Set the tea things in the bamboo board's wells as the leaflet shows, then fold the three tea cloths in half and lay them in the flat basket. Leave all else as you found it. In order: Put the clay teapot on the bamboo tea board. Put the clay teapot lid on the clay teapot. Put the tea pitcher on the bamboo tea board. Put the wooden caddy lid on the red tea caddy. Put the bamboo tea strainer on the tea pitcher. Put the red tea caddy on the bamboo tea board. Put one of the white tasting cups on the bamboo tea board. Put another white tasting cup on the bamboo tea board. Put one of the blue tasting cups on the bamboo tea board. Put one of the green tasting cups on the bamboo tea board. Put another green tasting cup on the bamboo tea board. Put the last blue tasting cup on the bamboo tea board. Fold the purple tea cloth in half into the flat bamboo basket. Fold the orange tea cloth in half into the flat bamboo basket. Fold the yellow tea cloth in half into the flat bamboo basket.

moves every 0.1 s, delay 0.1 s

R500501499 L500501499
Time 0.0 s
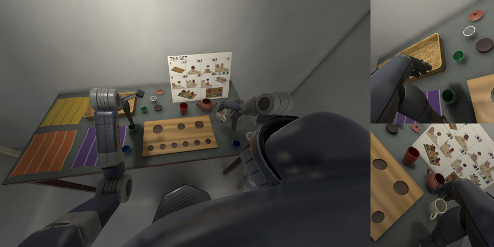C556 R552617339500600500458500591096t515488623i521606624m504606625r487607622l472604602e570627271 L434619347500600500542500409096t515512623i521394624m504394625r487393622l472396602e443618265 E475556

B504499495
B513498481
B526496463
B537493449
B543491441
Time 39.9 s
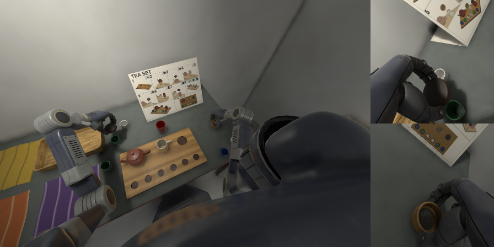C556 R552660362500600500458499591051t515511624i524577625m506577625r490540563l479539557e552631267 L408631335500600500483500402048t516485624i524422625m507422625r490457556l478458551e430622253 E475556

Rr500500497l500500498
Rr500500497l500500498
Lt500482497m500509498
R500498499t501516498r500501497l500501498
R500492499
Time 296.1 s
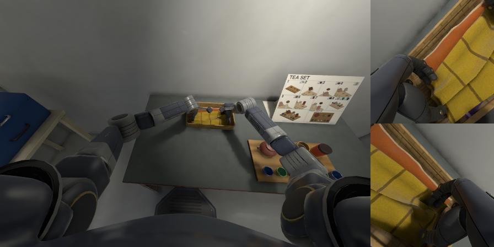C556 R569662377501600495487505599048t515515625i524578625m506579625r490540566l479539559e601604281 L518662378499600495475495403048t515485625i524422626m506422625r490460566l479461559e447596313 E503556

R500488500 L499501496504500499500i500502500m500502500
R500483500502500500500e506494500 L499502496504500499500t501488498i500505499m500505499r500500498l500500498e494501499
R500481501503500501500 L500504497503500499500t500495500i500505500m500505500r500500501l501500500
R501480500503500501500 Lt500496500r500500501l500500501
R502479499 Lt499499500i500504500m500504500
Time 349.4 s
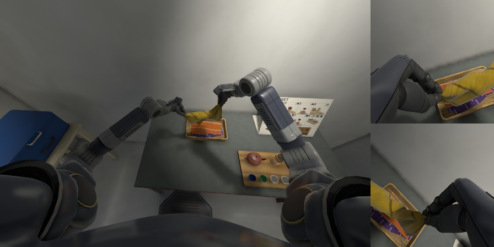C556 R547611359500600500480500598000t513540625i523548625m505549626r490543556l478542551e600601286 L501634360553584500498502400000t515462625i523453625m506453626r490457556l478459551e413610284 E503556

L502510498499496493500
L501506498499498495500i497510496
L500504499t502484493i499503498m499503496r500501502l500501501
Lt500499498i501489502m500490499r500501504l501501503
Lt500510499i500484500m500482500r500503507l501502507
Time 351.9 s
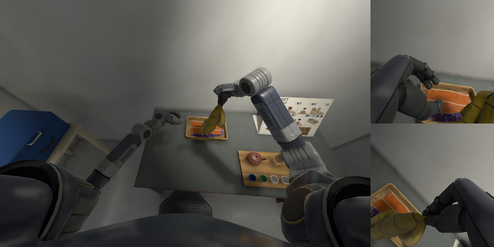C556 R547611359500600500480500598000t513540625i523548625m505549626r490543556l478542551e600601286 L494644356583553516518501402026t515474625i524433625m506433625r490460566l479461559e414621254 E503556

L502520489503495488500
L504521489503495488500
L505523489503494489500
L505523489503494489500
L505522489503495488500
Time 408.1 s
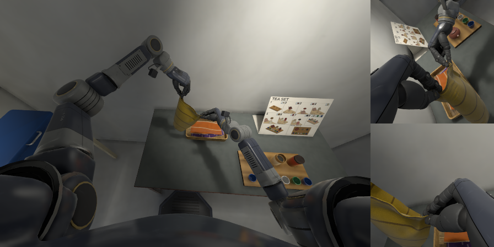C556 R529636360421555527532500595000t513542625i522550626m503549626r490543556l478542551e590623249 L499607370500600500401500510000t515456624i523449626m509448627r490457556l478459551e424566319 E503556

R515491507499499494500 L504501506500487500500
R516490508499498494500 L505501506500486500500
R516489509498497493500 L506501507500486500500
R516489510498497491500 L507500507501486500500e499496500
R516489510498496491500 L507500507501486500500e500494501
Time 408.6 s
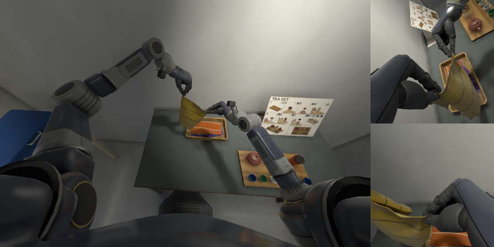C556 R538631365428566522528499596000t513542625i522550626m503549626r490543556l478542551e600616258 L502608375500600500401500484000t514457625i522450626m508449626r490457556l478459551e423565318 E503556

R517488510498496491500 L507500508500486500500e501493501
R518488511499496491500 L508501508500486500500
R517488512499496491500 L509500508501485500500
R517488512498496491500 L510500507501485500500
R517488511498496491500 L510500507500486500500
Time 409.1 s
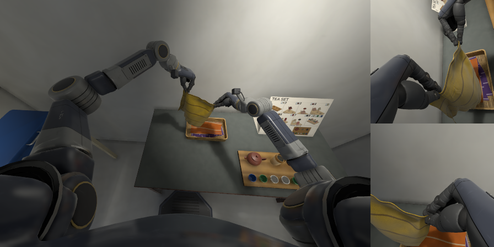C556 R548625371438578514520499598000t513542625i522550626m503549626r490543556l478542551e609603269 L507607379500600500409500458000t515457625i522450626m508449626r490457556l478459551e425562319 E503556

R517488511498496490500e511474519 L509500508500486500500
R516489511498497490500e510473519 L508500508500485500500
R515489511498497491500 L509501507500485500500
R513489511498496491500 L508501506501486500500
R513490510499496491500 L508500506501487500500
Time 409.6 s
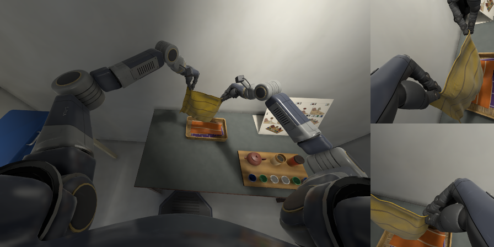C556 R557619377452588507513500599000t513542625i522550626m503548626r490543556l478542551e613590279 L512608384500600500424500435000t515457625i522449626m508450626r490457556l478459551e429558321 E503556

R512491509500496491500 L507500506500488500500t502477490e511490504
R511491508500496492500 L506500506500489500500
R510492507500496492500 L506500505500490500500
R509493507500496492500 L505501504500490500500
R508494507500496492500 L505500504500490500500
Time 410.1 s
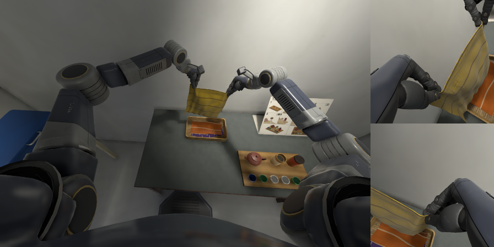C556 R564614382466594503505499600000t513542625i523550626m503548626r490543556l478542551e614582285 L516608388500600500438500421000t516457625i522449626m508450626r490457556l478459551e435555322 E503556

R507494506500496492500 L504500504500491500500
R507494505500496492500 L504500504501491500500
R506494505500496493500 L504500504501491500500
R506495505501496493500 L504500503500492500500
R505495504501496493500 L502501502500492500500
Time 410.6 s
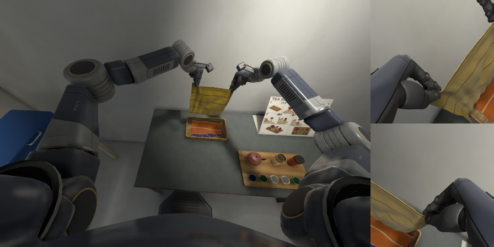C556 R568611386479598501497498600000t513542625i523550626m503548626r490543556l478542551e613576289 L519607390500600500452500412000t516457625i522449626m508451626r490457556l478459551e440553323 E503556

R505496503500497493500 L502501502500492500500
R504496503500497493500 L502500502500493500500
R504496503500497494500 L502500502500493500500e510494501
R504497503500497494500 L502500502500493500500
R504497503500497495500 L501500502500494500500
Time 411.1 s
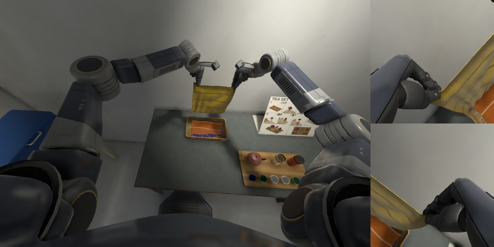C556 R570609388491600500491499600000t513542625i523550626m503548626r490543556l478542551e611572292 L521607392500600500465500406000t516457625i522449626m508451626r490457556l478459551e445551324 E503556

R503498502501498495500e499491504 L501501502500495500500
R503498502501498495500 L500501501500495501500
R503497501500498496500 L500501501500495501500
R503498501500498496500 L500500501500496500500
L498500500500497500500
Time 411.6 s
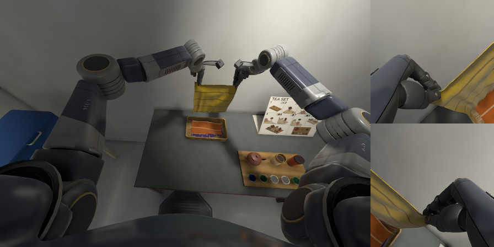C556 R572607390499600500487500599000t513542625i523550626m503548626r490543556l478542551e611568294 L522607393500600500474500403000t517457625i522449626m508451626r490457556l478459551e449550324 E503556

hold
L498501499
hold
hold
hold
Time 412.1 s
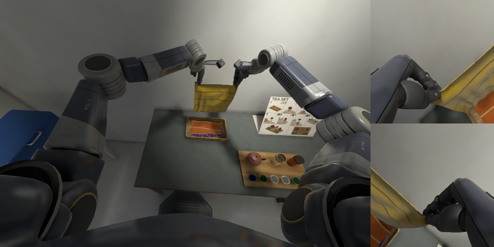C556 R572607390500600500487500599000t513542625i523550626m503548626r490543556l478542551e610568294 L522607393500600500475500403000t517457625i522449626m508451626r490457556l478459551e449550324 E503556

hold
hold
R501500499
R501500501 L498501502
R501500504 L498501505
R501500505 L499501507
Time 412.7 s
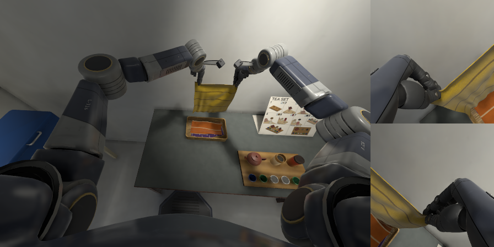C556 R572607391500600500487500599000t513542625i523550626m503548626r490543556l478542551e610568295 L522607394500600500475500403000t517457625i522449626m508451626r490457556l478459551e450551324 E503556

R500500505 L499500507
R500500505 L499500507
R500500505 L499500507
R500499505 L499500507
R500499505 L499500507
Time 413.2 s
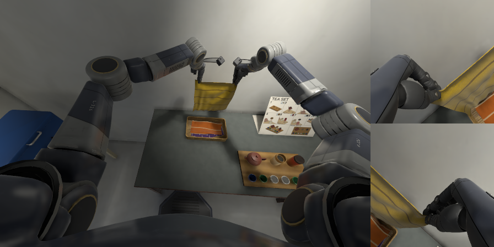C556 R572607394500600500487500599000t513542625i523550626m503548626r490543556l478542551e607567298 L522607399500600500475500403000t517457625i522449626m508451626r490457556l478459551e454552324 E503556

L500500507
L500500505
L499500502
hold
hold
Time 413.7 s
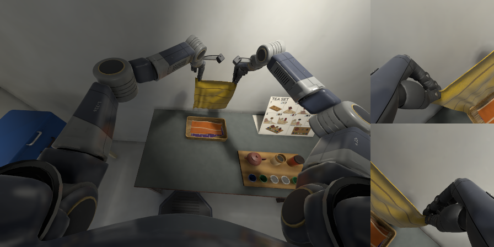C556 R572607396500600500487500599000t513542625i523550626m503548626r490543556l478542551e607567298 L523607402500600500475500403000t517457625i522449626m508451626r490457556l478459551e457553324 E503556

L498501499
R500502499 L498502499
R500506499e500504501 L498506499e500504500
R500512498e500510500 L498512499e500510500
R500518498e499517501 L499518499e501517500
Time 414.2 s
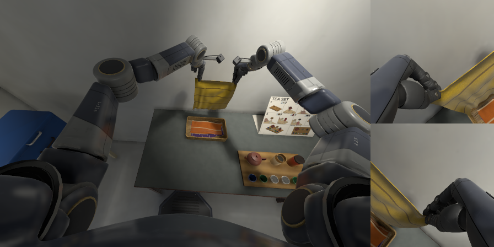C556 R572607396500600500487500599000t513542625i523550626m503548626r490543556l478542551e607568298 L523607402500600500475500403000t517457625i522449626m508451626r490457556l478459551e457553324 E503556

R500523499e499521500 L499523499e500520500
R500524499e499521500 L498524499e500522500
R500517499e500516500 L498517499e500517500
R500516498e500517501 L498516499e500517500
R500520498e500520501 L498520498e500520500
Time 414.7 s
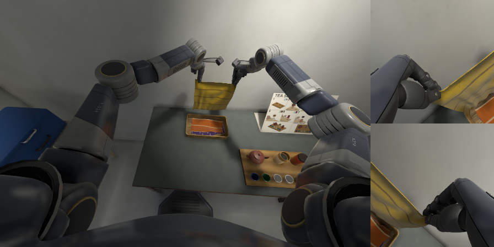C556 R572609396500600500487499599000t513542625i523550626m503548626r490543556l478542551e607569298 L523609402500600500475500403000t517457625i522449626m508451626r490457556l478459551e457555324 E503556

R500522498e499522501 L498522499e500522500
R500520499e499520500 L499520499e500520500
R500517499e500516501 L499516499e500517500
R500519498e500518501 L498519499e500519500
R500520498e500520501 L498519499e500520500
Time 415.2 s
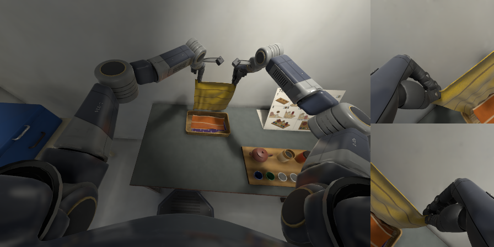C556 R572609396500600500487500599000t513542625i523550626m503548626r490543556l478542551e607569298 L523609402500600500475500403000t517457625i522449626m508451626r490457556l478459551e457555324 E503556

R500521499e499521501 L499521499e500521500
R500520499e499520500 L499520499e500520500
R500516498e500516500 L499517499e500517500
R500516498e500516500 L498516499e500516500
R500516498e500517501 L498516499e500517500
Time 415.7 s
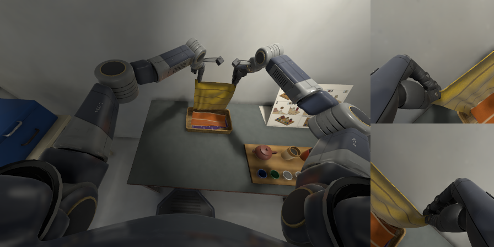C556 R572609396500600500487499599000t513542625i523550626m503548626r490543556l478542551e607569298 L523609402500600500475500403000t517457625i522449626m508451626r490457556l478459551e457555324 E503556

R500518499e499519501 L499518499e500519500
R500517499e499517501 L499517499e500518500
R500513499e500514501 L499513499e500514500
R500507498e500509501 L498507499e500509499
hold
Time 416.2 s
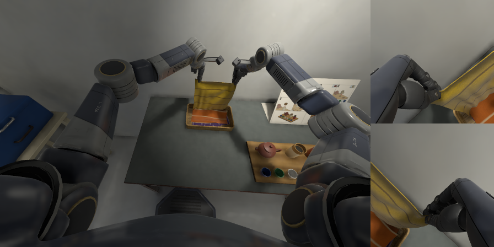C556 R572607396500600500487500599000t513542625i523550626m503548626r490543556l478542551e607568298 L523608402500600500475500403000t517457625i522449626m508451626r490457556l478459551e457553324 E503556

hold
hold
hold
R500506499 L499506499
R500510499 L498510498
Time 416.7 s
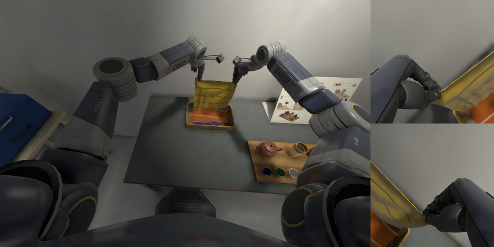C556 R572607396500600500487500599000t513542625i523550626m503548626r490543556l478542551e607568298 L523607402500600500475500403000t517457625i522449626m508451626r490457556l478459551e457553324 E503556

R500513496 L498513494
R500513493 L498513491
R500513490 L498513488
R500513488 L498513487
R499513487 L498513486
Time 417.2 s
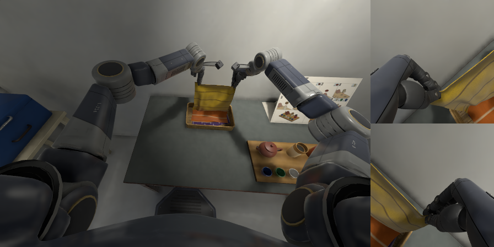C556 R572613393500600500487500599000t513542625i523550626m503548626r490543556l478542551e609572295 L523614398500600500475500403000t517457625i522449626m508451626r490457556l478459551e453555324 E503556

R500513487 L497514486500500500500
R499513488 L497513486
R499513487e506504492 L498513486
R500513487 L498513485
R500512487 L498513485e494499500
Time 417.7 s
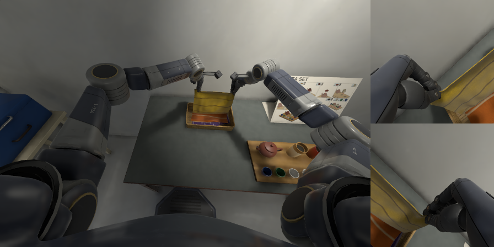C556 R572620387500600500487500599000t513542625i523550626m503548626r490543556l478542551e612575290 L522620391500600500475500403000t517457625i522449626m508451626r490457556l478459551e448557324 E503556

R499512487 L498513486e493500499
R499513487 L498512486
R499513486 L498513485
R499512486 L498512485
R500512486 L498512486
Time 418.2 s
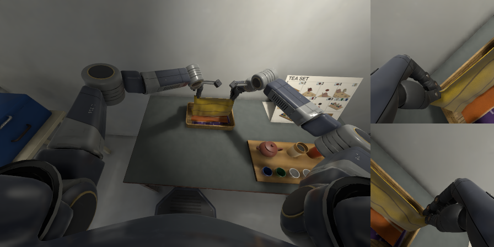C556 R571625381500600501487499599000t513542625i523550626m503548626r490543556l478542551e614579286 L522625385500600500475500403000t517457625i522449626m508451626r490457556l478459551e446557324 E503556

R500512486 L498512486
R499512487 L498513485
R499512487 L497513486
R499513486e503504491 L497512486e497502499
R499512486e503504490 L498512486e498501500
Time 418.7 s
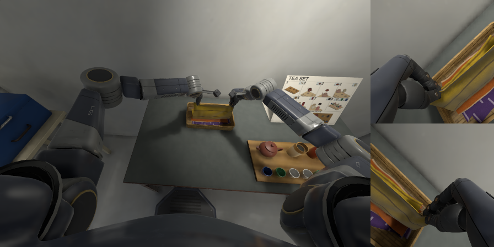C556 R571632373500600500487500599000t513542625i523550626m503548626r490543556l478542551e616584280 L521632377500600500475500403000t517457625i522449626m508451626r490457556l478459551e443560324 E503556

R500512486 L499512486
R500512487 L498512486
R499510488 L498511487
R499509490 L498509490
L498505494
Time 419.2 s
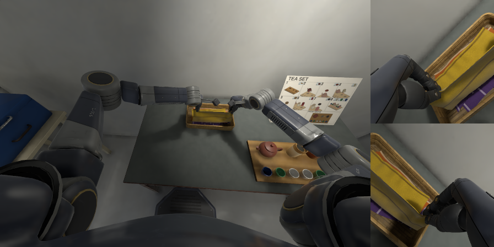C556 R571638367500600500487500599000t513542625i523550626m503548626r490543556l478542551e617588274 L521639370500600500475500403000t517457625i522449626m508451626r490457556l478459551e442562323 E503556

R500502498
hold
hold
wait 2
R501503503499500500500 L499503504
R501505508 L499506508499500500500
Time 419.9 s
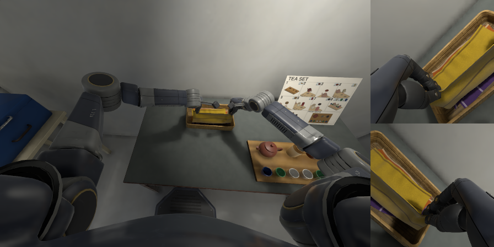C556 R570639366500600500487500599000t513542625i523550626m503548626r490543556l478542551e617588275 L521639369500600500475500403000t517457625i522449626m508451626r490457556l478459551e442563323 E503556

R501506512498499499500 L500509511498500501500
R501507512 L500510512498500501500
R501508512498500499500 L500509512498500500500
R501508512 L499508512498500500500e510503501
R501507512499500500500 L499509512498500501500
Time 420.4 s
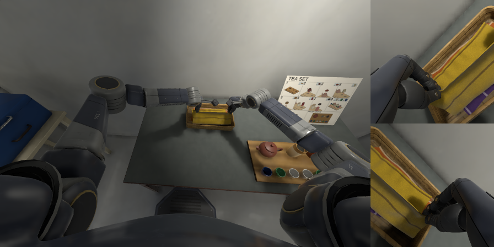C556 R571643373500600496486504599000t513542625i523550626m503548626r490543556l478542551e613588281 L521644376499600497475496403000t517457625i522448626m508451626r490457556l478459551e446566323 E503556

R501507512499500500500 L499509512498500501500
R501508512498500499500 L499509511498500500500
R501508511 L500509511498500500500
R501507510499500500500 L499509511498500501500
R501508510498500500500 L500509510
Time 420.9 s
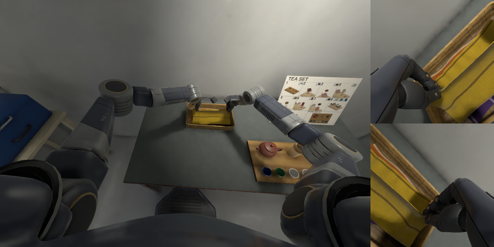C556 R571647379501600493486507599000t513542625i523550626m503548626r490543556l478542551e609588287 L521649382498600492475492403000t517457625i522448626m508451626r490457556l478459551e451570323 E503556

R502508510e492496513 L500508510499500500500
R501508510499500499500 L499509509498500500500
R501508510499500499500 L499509508
R501508509498500500500 L499508507499500501500
R501508507 L499508507499500501500
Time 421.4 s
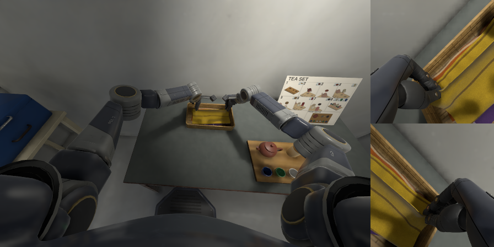C556 R572652385501599490487510599000t513542625i523550626m503548626r490543556l478542551e604587293 L522653387497599490475489404000t517457625i522448626m508451626r490457556l478459551e457574322 E503556

R501508506499500499500 L499508506
R501508506499500499500 L499508506499500500500
R501507506499500500500 L499509505
R501508505499500500500 L499509503499500501500
R501508505 L499508501
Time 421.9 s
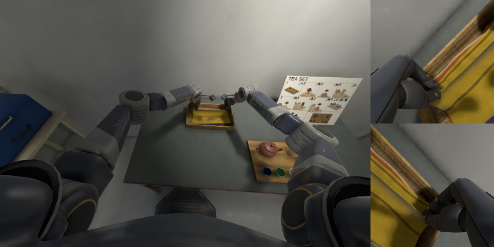C556 R572656388501599487487513598000t513542625i523550626m503548626r490543556l478542551e600587296 L522658390497599487475487404000t517457625i522448626m508451626r490457556l478459551e463577320 E503556

R501508503 L498506500
R501507501 L498506499
R500506500499500499500
R500505499
R500503499500500500500
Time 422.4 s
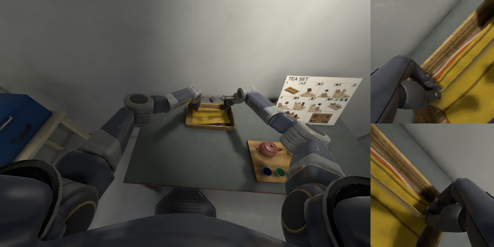C556 R572660389502599486487514598000t513542625i523550626m503548626r490543556l478542551e597588298 L522660390496599487475486404000t517457625i522448626m508451626r490457556l478459551e464579319 E503556

hold
hold
Rt504524490 Lt501478490
Rt504516494i499493497m502495496r500499502l500499501 Lt500486494i500510496m498504496r500501502l500500501
Rt503499498i501506500m502506498r500498506l501498505 Lt499502498i501496499m499492498r500501504l501502505
Rt502488500i501514500m502516500r500497507l500499506 Lt498513500i501489501m499485500r500502508
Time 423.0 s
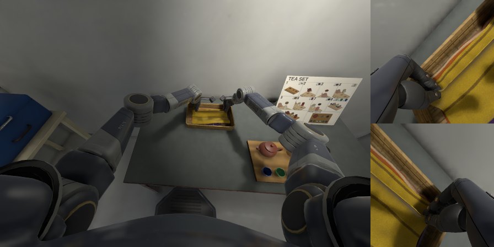C556 R572660389502599486487514598000t514542625i523550626m505549626r490542557l478541551e597589298 L522660390496599487475487404000t518458625i523449626m507450625r490458557l478459552e464579319 E503556

Rt501485499i500515499m501516500r500499507l501498507 Lt497515500i500486500m499484501l501502507
Rt499486500i500512499m501512501 Lt498514500i500487498r500501505
Rt500494500i500504500m501504500r500501503 Lt499506500i500495499m500496500l500500503
Rt500499500l500500501 Lt500501500r500500502
Rm500499500r500500501 Lm500501500
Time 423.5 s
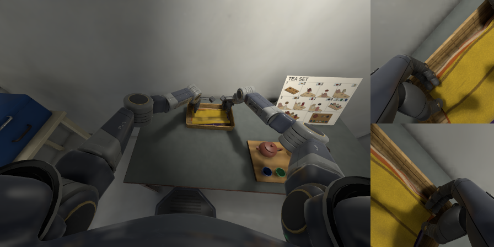C556 R572660389502599486487514598024t515527624i524566625m507566625r490540566l479539559e597589298 L521660390496599487475486404024t515473624i523434625m506434625r490460566l479461560e464579319 E503556

hold
hold
R500496499501500500500 L500496499
R500491500 L499492500501500499500
R500488500501500500500 L499489500
R500488500502500500500 L499488499501500500500
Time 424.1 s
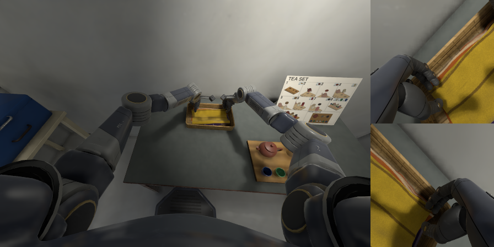C556 R572657390502599487487513598023t515528624i524566626m506565625r490540566l478539560e599588297 L521657390497599488475487404023t515472624i523434625m506435625r490460566l479461560e462577320 E503556

R500488500 L499488500501500500500e495490503
R501488499502500500500 L499488500502500499500
R500486497e508493497 L498486498502500499500
R500484495502499501500e511492495 L497484496502501499500
R501481492503499501500 L496481494503501499500
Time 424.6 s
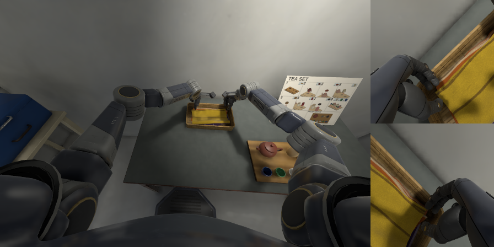C556 R572649389501600491486509599023t515528624i524566626m506565625r490540566l478539560e603585295 L521650390498600491475491404023t515472624i523434625m506435625r490460566l479461560e456572322 E503556

R502478490503499500500 L495478493503501499500
R501478489503499500500 L495478492503501500500
R501478489503499501500 L495478491503501500500e484484502
R501478489503499501500 L494478491503501499500e482483501
R501479489503499500500 L494479492503501499500e483486500
